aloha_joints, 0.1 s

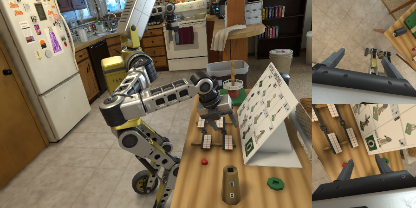R joints 99 127 -91 121 -87 75 -61, 256 -514 168, 41 4 -91, 75 -59 31, 64. L joints -16 128 30 100 128 -93 26, 384 340 338, 0 0 -100, 0 -100 0, 110. Torso joints 349. Base. Camera -102 -1128 624, 17 88 -43, 95 -26 -16
[-0.277, 2.235, 0.526, 1.737, 2.226, -1.614, 0.451, 1.00, 1.733, 2.213, -1.587, 2.108, -1.511, 1.306, -1.058, 0.58, 0.349, 0.000, 0.000, 0.000]

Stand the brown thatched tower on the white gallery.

[-0.275, 2.239, 0.529, 1.730, 2.230, -1.621, 0.449, 1.00, 1.740, 2.245, -1.563, 1.930, -1.432, 1.366, -1.129, 0.58, 0.346, 0.000, 0.000, 0.000]
